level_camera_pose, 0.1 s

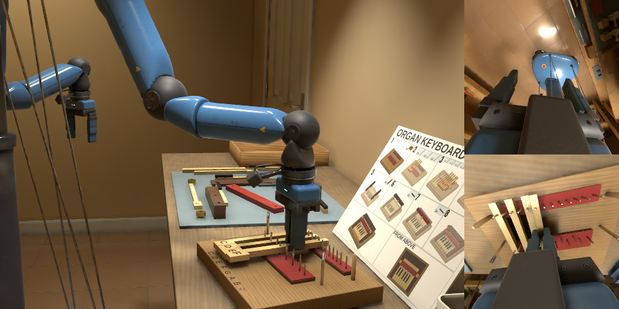R 133 383 960, 1 100 0, 37 -1 -93, 11. L -491 315 1670, 0 100 0, 82 0 -58, 94. Base. Camera 1300, 0 21 98, 100 -2 0
R533596490501600500537499407011 L377579668500600500582500442094 B500500500

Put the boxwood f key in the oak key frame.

R533596490501600500537499407026
